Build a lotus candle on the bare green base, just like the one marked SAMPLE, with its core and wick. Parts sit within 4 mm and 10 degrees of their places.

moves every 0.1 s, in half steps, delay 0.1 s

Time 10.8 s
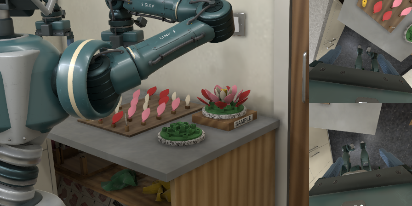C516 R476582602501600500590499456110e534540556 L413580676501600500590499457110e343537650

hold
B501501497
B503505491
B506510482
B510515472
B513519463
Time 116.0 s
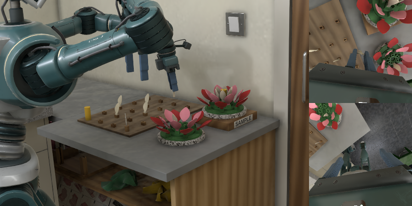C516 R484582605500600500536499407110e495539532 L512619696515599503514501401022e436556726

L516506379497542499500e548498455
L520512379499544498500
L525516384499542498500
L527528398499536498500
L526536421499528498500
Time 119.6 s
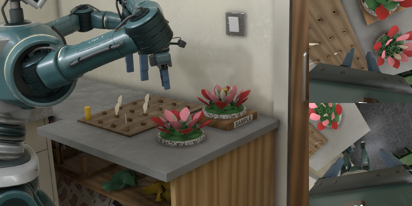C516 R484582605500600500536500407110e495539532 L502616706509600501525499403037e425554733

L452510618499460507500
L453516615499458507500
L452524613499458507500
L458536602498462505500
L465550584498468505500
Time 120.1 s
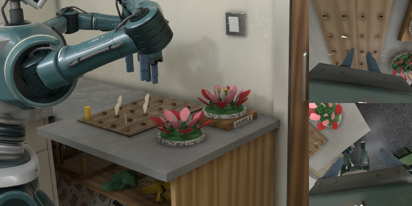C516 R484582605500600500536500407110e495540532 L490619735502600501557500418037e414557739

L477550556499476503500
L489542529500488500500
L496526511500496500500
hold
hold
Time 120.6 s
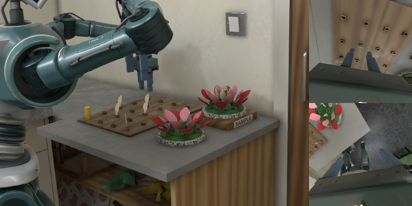C516 R484582605500600500536499407110e495540532 L484631749500600500571500430037e411562741

hold
hold
L502516499
L502532499
L502540499
L500540500
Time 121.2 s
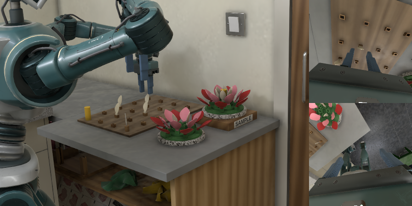C516 R484582605500600500536499407110e495540532 L485635748500600500571500430037e412564740

L500532500
L500520500500500500481e506502499
hold
L500502500
hold
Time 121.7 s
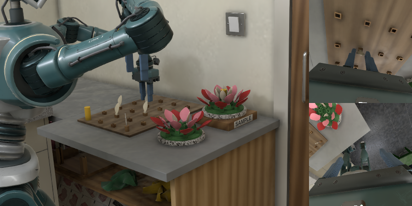C516 R484582605500600500536499407110e495540532 L485641748500600500571500430023e413566740

L500498500
L500488500
L502472499
L504446489500496500500
L507428477500490500500
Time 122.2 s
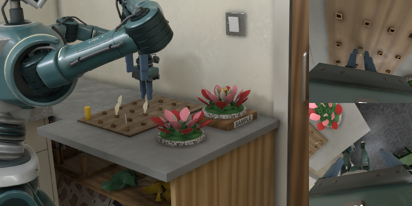C516 R484582605500600500536499407110e495540532 L485637748500600500571500430022e412563740

L517424451502480499500
L528432422502472499500
L537448402501466502500e538468481
L538466393501464502500
L540480388500464500500
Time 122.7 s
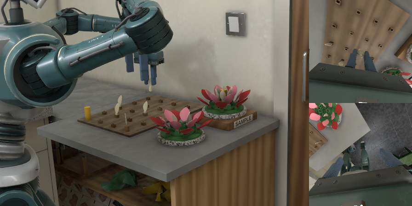C516 R484582605500600500536499407110e495539532 L492619729500600501586501449022e419555737

L540488388501462497500
L540496388502462499500
L541500385500462500500e565490454
L541504385500462500500e566492446
L540508388502464499500e565496440
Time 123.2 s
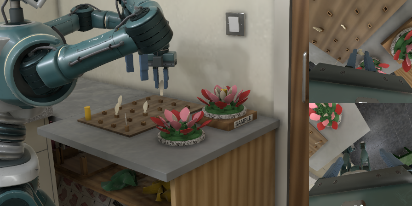C516 R484582605500600500536499407110e495539532 L502617698500600502598501482022e436553725

L540518388502464499500e563502435
L539526392501464497500e564508428
L533536408501468497500
L524542430500474500500
L514540459500484500500
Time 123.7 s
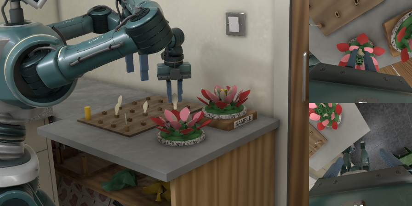C516 R484582605500600500536499407110e495540532 L512623672499600503599500512022e450555710

L506532484499492498500
L501516497
L500504500
hold
hold
L500504500
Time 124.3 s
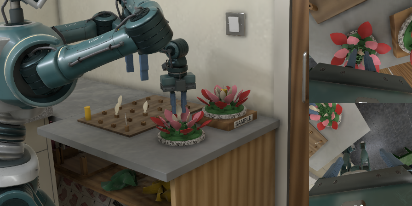C516 R484582605500600500536499407110e495540532 L514630666499600503598500520022e453558705

L498508501501500497500
L498512501
L501514502
L500516500
L500516500
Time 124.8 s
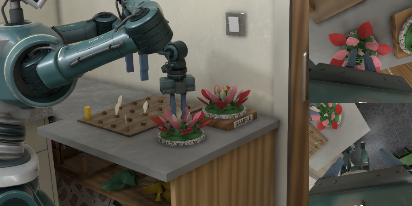C516 R484582605500600500536499407110e495540532 L514632666501600503598499520022e453559705

hold
L500502500
hold
hold
L500502500500500500510
L500502500500500500507
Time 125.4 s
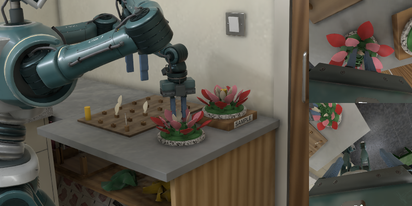C516 R484582605500600500536499407110e495540532 L514634666501600503598499520024e453560705

hold
hold
L500490500
L500476500
L494464516
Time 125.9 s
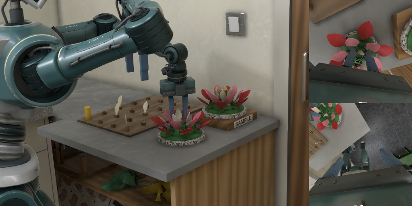C516 R484582605500600500536499407110e495540532 L514632666501600503598499520029e453559706

L483456540
L471458572
L460472601499496503500
L450484619497484508489
L446494623493470514500
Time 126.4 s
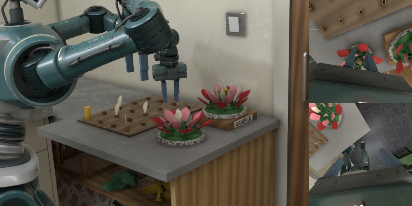C516 R484582605500600500536500407110e495540532 L505623688498600502597501525021e441554721

L444500619489456520500e442502552
L443504618486446524500
L446510610486446522500
L449522597485454520500
L459528571489466514500
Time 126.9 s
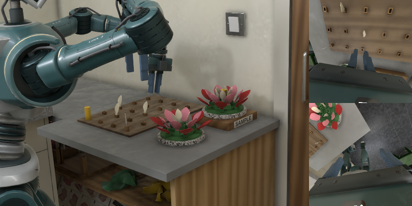C516 R484582605500600500536500407110e495540532 L490625719482597484574524563018e426558733

L475530537494482507500
L487524515499494503500
hold
hold
hold
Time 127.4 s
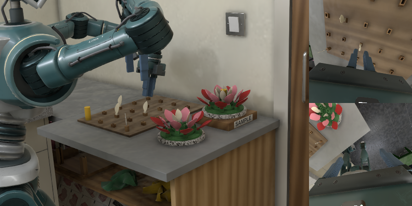C516 R484582605500600500536499407110e495540532 L486630724481596480568528568018e423561735

hold
L498514495
L494528492500502500500
L492536493
L492536493
L495530494
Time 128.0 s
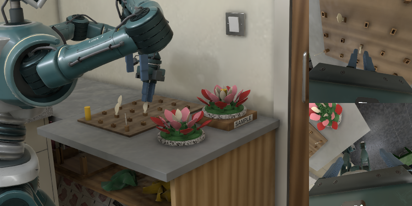C516 R484582605500600500536499407110e495540532 L485637722480596481569528567018e423564735

L496518495500500500482
L499508498
hold
hold
hold
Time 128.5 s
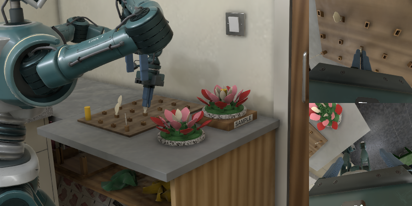C516 R484582605500600500536499407110e495540532 L484639722480596481569528567005e423565735

hold
L500498500
L500488500
L499474498
L502450495500490500500
L507428486500476500500e486462504
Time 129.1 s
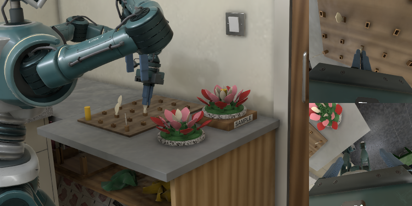C516 R484582605500600500536499407110e495540532 L484635721481596480568527568005e422563736

L515416465500454500500
L524416441500432500500
L534432419502418499500
L540452403503410501500
L543472395501408502500e520466482
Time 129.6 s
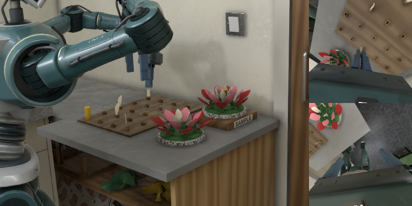C516 R484582605500600500536499407110e495540532 L489616709493596475528526592005e420554736

L544488393500408500500
L544500393502408499500
L543508395502408499500
L541520401501410502500
L537532407501412502500
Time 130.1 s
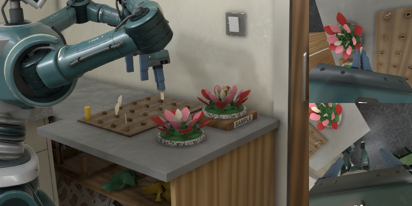C516 R484582605500600500536499407110e495540532 L502614677516597480441525577005e433544725

L528546426500420500500e559474432
L519554450500434500500e550488440
L511548475500458500500
L505536491500480500500
L502516499
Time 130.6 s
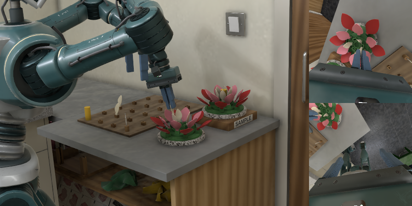C516 R484582605500600500536499407110e495539532 L508626662523597492409525533005e445542712

L500504500500498500500
hold
hold
L498504501
L499508503499498498500
L499514503
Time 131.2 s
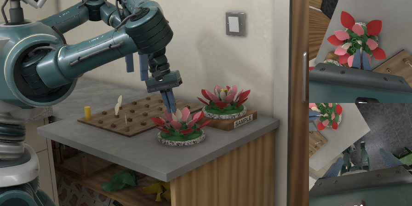C516 R484582605500600500536499407110e495540532 L508628662524597492408525531005e445542712

L500516500
L500516500
L500514500
L500508500
L500504500
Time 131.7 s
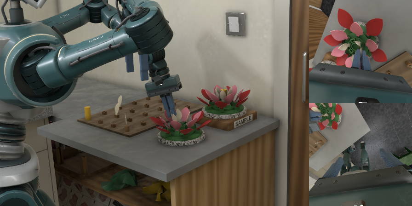C516 R484582605500600500536499407110e495540532 L508632662524597492408526530005e446544712

hold
hold
L500500500500500500510
L500500500500500500508
hold
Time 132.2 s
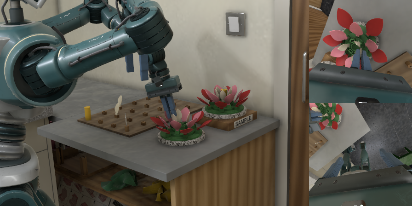C516 R484582605500600500536499407110e495540532 L508632662524597492408526530013e446544712

hold
L500498500
L496486502
L494472505
L489464514500506500500
L483464525500514500500
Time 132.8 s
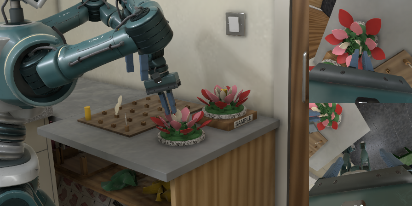C516 R484582605500600500536500407110e495540532 L507627664524597492409526532013e443541714

L471470552500534500500
L459478580498554501500
L448486600498568501500
L444492610498578501506
L441496614498580501500
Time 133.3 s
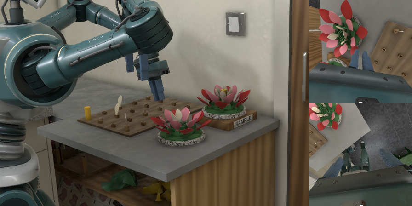C516 R484582605500600500536500407110e495540532 L497621683518597482431526568013e429544728

L441496614497580499500
L441498614499582498500e433522532
L440500615500582500500
L440502617500582500500
L439506617498582501500
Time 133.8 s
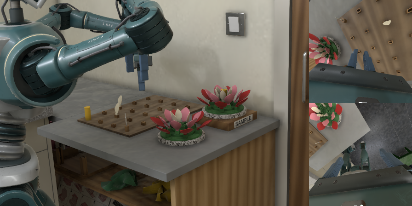C516 R484582605500600500536500407110e495540532 L479621718499596473504527596019e406554741

L439508617498582501500
L438514616500578500500e483508506
L444522604500570500500
L450528588501558502500
L465530555503536501500
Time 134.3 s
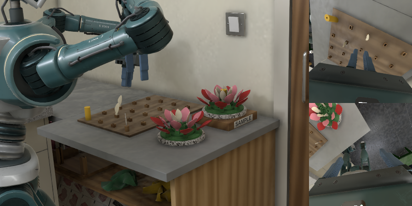C516 R484582605500600500536500407110e495539532 L464625745483596477559528575019e401557743

L481526526503516501500
L493516508
hold
hold
hold
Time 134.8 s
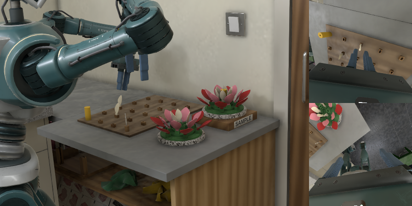C516 R484582605500600500536499407110e495539532 L460629750480596480568528568019e400559743

L498516496499502498500
L495532494498504496500
L492540493
L493538490
L494530492
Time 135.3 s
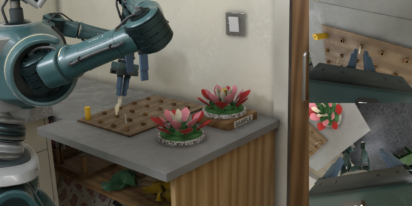C516 R484582605500600500536499407110e495539532 L459637748481596480569527567019e399562744

L497520497500500500482
L497510499
hold
hold
hold
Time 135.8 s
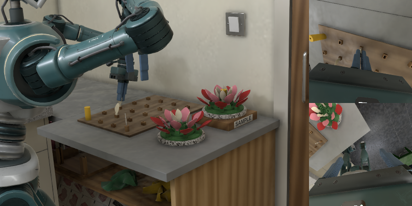C516 R484582605500600500536499407110e495539532 L458640748481596480569528567005e399563744

hold
L500498500
L500486500
L502468499
L504442494500508500500
L510418483500518500500e501466497
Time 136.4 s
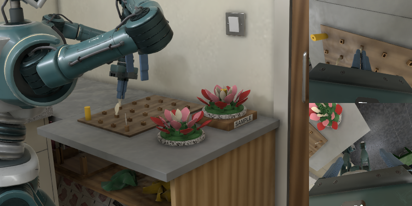C516 R484582605500600500536499407110e495539532 L458635748481596480570527566005e398561744

L522408462500536500500
L536412438501550502500
L547428420501558502500
L555446407500562500500
L559464401500562500500
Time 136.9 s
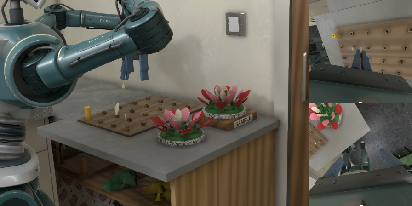C516 R484582605500600500536499407110e495540532 L466614735475596489589527538005e405552741

L562476400499562498500e582476463
L563486397499562498500e583478456
L563490397499562498500e585486449
L563496397499562498500e585490440
L565500396499562498500
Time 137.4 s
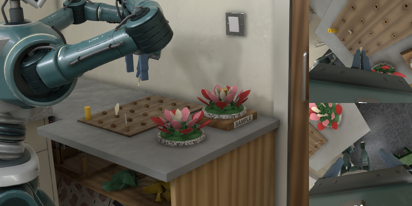C516 R484582605500600499536499407110e495540532 L484607704475596507593526475005e431546727

L564504394499562498500
L564508394499562498500
L567514395499562498500
L565522396499562498500
L564532399499562498500
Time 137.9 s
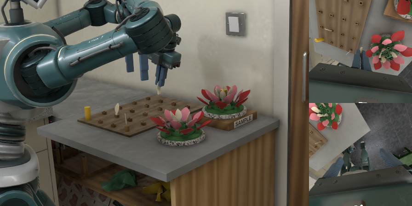C516 R484582605500600500536499407110e495540532 L502610675483597519564526427005e452549704

L562544404499562498500e548522406
L551558422499554498500e536530423
L537566446499544498500
L521556473497526499500
L509538491499512498500
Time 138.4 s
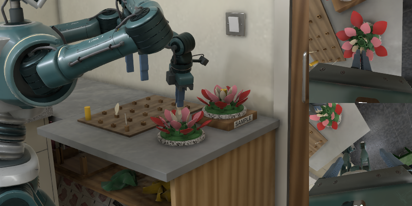C516 R484582605500600500536499407110e495539532 L515622655494597525524525406005e460556687

L502520499
L500506500500500500500
hold
hold
L498506501
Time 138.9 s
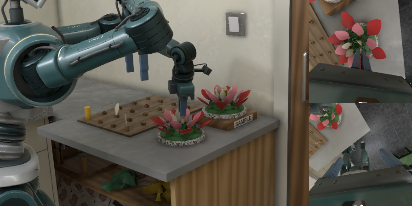C516 R484582605500600500536499407110e495540532 L516627654495597525519525405005e461559686

L496510502497498499500
L498514501
L500516500
L500518500
L500514500
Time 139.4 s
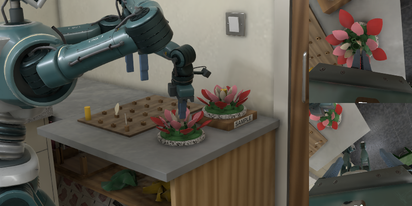C516 R484582605500600500536499407110e495540532 L516631654496597523520524405005e461561686

L500508500
hold
hold
hold
L500500500500500500510
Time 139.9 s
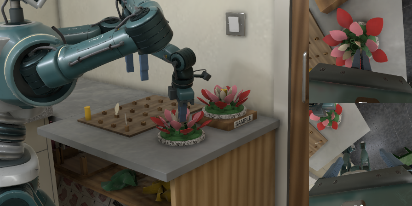C516 R484582605500600500536499407110e495540532 L516632654496597523520524405005e461561686

L500500500500500500508
hold
hold
L499492498
L500480496
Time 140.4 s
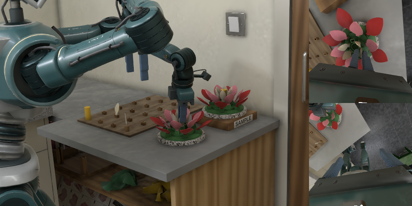C516 R484582605500600500536499407110e495540532 L516632654496597523520524405013e461561686

L499466498500496500500
L495456502500492500500
L478454525501478502500
L457460556501456502500
L438472582501434502500
